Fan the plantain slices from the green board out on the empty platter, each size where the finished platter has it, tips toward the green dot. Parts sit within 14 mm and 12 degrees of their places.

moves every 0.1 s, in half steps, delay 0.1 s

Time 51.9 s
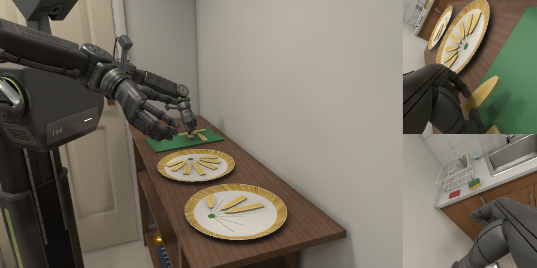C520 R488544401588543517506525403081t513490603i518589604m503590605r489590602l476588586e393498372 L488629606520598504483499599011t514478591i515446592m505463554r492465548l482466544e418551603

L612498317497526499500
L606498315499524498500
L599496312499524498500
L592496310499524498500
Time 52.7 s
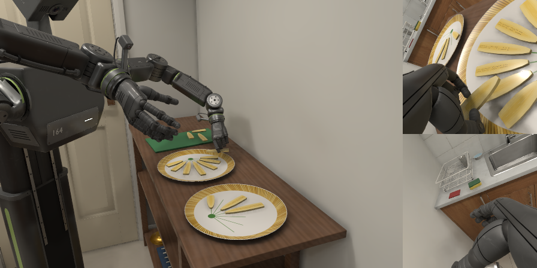C520 R488544401588543517506525403081t513490603i518589604m503590605r489590602l476588586e393498372 L519629548521598499510499599011t514478591i515446592m505463554r492465548l482466544e455548594

L545498294499524498500e625500407
L535496291497524499500
L525498287497524499500
L518498285497524499500
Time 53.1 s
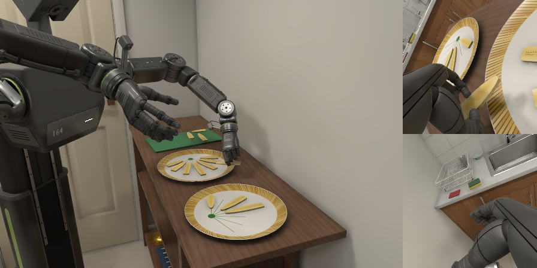C520 R488544401588543517506525403081t513490603i518589604m503590605r489590602l476588586e393499372 L526629516520598496523500597011t514478591i515446592m505463554r492465548l482466544e474548579

L508498282499524498500e599506357
L503496282499524498500e589504343
L497496287499524498500
L493498295499524498500
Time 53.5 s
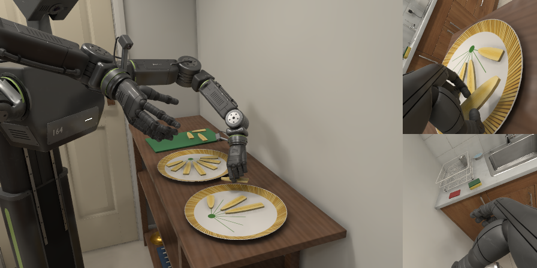C520 R488544401588543517506525403081t513490603i518589604m503590605r489590602l476588586e393498372 L528629483519598493535500594011t514478591i515446592m505463554r492465548l482466544e489549557

L489498311499522498500
L488498331499518498500e527522354
L487502361499516498500e515518372
L491506388499512498500
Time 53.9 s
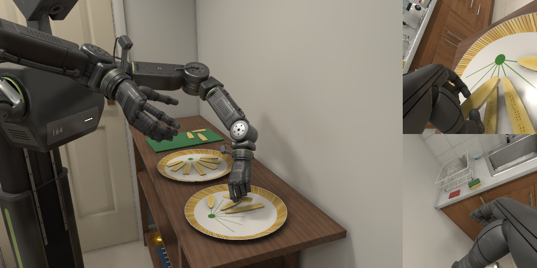C520 R488544401588543517506525403081t513490603i518589604m503590605r489590602l476588586e393498372 L526629456518598491545500589011t514478591i515446592m505463554r492465548l482466544e495552534

L492516419
L494528446499506498500
L497536469
L499540486
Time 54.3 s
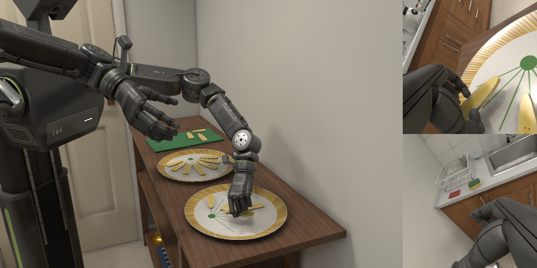C520 R488544401588543517507525403081t513490603i518589604m503590605r489590602l476588586e393498372 L526633445518598490549499587011t514478591i515446592m505463554r492465548l482466544e494556523

L498538494
L497534499
L498522501
L498514501
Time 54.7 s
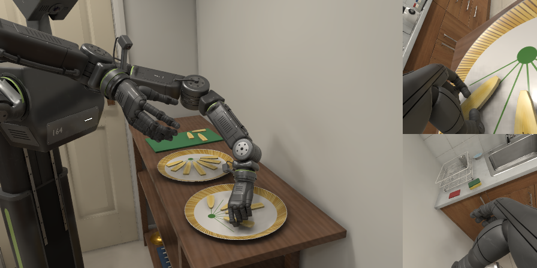C520 R488544401588543517507525403081t513490603i518589604m503590605r489590602l476588586e393498372 L526639444519598490549499587011t514478591i515446592m505463554r492465548l482466544e493561521

hold
hold
hold
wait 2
L497500503
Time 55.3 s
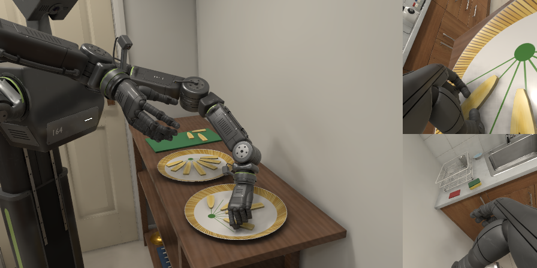C520 R488544401588543517507525403081t513490603i518589604m503590605r489590602l476588586e393498372 L526639444519598490549499587011t514478591i515446592m505463554r492465548l482466544e493561521

L498500505
hold
hold
hold
L498498501t499498499i500504499r500499500
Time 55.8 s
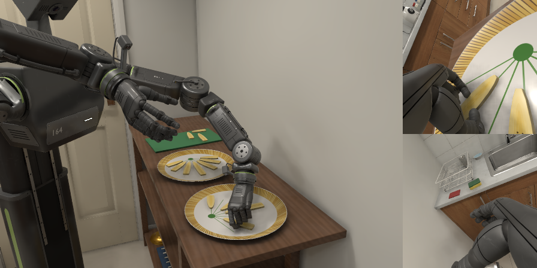C520 R488544401588543517507525403081t513490603i518589604m503590605r489590602l476588586e393498372 L526639444519598490549499587011t514478591i515446592m505463554r492465548l482466544e493561521

L498494501t500499500i500501500
L498486501t500501500i500499500r500501500
L499474503t500502500r500501500
L499454503t500503500i500498500
L500438506500498500500t500503500i500497500e508454516
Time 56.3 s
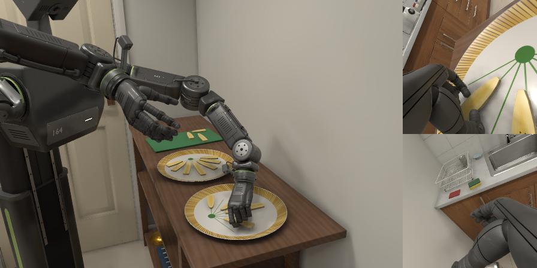C520 R488544401588543517507525403081t513490603i518589604m503590605r489590602l476588586e393498372 L526635444519598490549499587014t514480591i515444592m505463554r492466549l482466544e494559522

L501442519501494502500t499507501i499492500m500501504r500500503l500500502
L504458533501488502500t499508500i499490499m500500505l500501503
L508478559500480504500t499505499m500500505
L513490583499472503500m500500505r500500502l501502503
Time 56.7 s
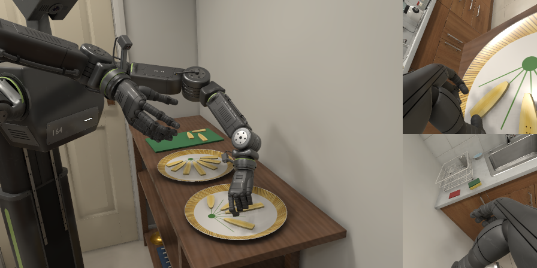C520 R488544401588543517507525403081t513490603i518589604m503590605r489590602l476588586e393498372 L526629448519598491545499589026t513487591i514435591m505463558r492466551l482467546e495553528

L519496615501462504500l501501502e494474597
L521498644501454504500r500500502e486470615
L523498669502444506500m500500501r500500502l500500501e471468636
L524498688500438506500
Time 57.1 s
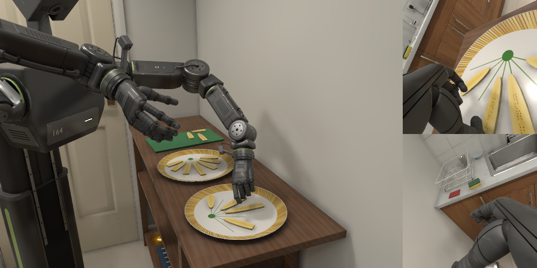C520 R488544401588543517507525403081t513490603i518589604m503590605r489590602l476588586e393498372 L530629468519598496523500597026t513487590i513433591m505463562r492466554l482468549e493548545

L520498702500432506500r500500502e443486651
L516500708500430506500l500499501e423498654
L508498709498428507500e410506649
L500500710499428509500e400510635
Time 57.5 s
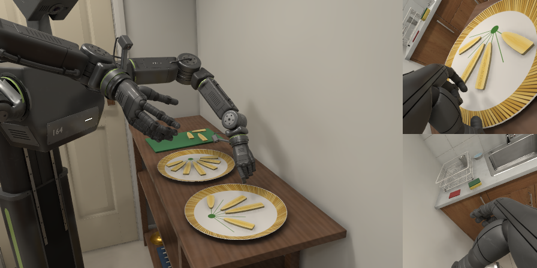C520 R488544401588543517507525403081t513490603i518589604m503590605r489590602l476588586e393498372 L533629500515599502487500599026t513487590i513433591m505463562r492466555l482467550e482546569

L492498707498426507500e389508624
L483498706498426507500
L474498703498426505500
L462498701498428505500
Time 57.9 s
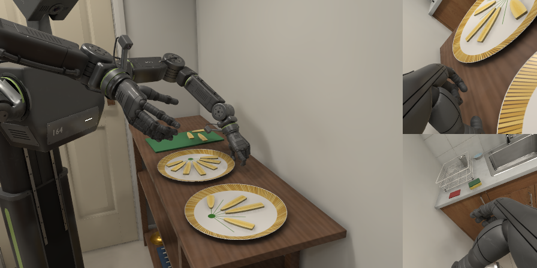C520 R488544401588543517507525403081t513490603i518589604m503590605r489590602l476588586e393498372 L531629533510599505449501586026t513487590i513433591m505463562r492466556l482467550e464547588

L451500699498428505500
L441500697498428505500e366502563
L430498695496428506500e364500553
L420498692495428504500e360500542
